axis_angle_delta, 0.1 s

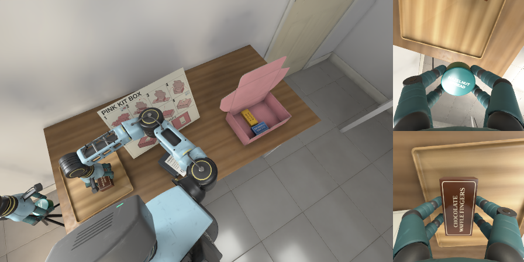R 419 41 67, 0 0 -100, 30 95 0, 50, tips 19 -33 131, 19 34 131, -19 33 131, -19 -33 131. L 443 243 160, 0 0 -100, -100 -1 0, 41, tips 19 28 131, 19 -29 131, -19 -28 131, -19 27 131. Base. Camera 17 -136 898, 28 -31 -91, -73 -69 1

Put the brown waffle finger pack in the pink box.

right position: 0.0 0.0 1.1; rotation: -0.50 0.83 0.26 0.2; gripper: 3.5; thumb: 0.0 0.8 -0.1; index: 0.0 -1.3 -0.3; middle: 0.0 -1.3 -0.2; ring: 0.0 1.3 -0.2
left position: 0.0 0.0 0.0; gripper: 2.6; thumb: 0.0 -0.8 -0.2; index: 0.1 1.4 -0.3; middle: 0.1 1.4 -0.3; ring: 0.1 -1.3 -0.3
base: 0.0 0.0 0.0
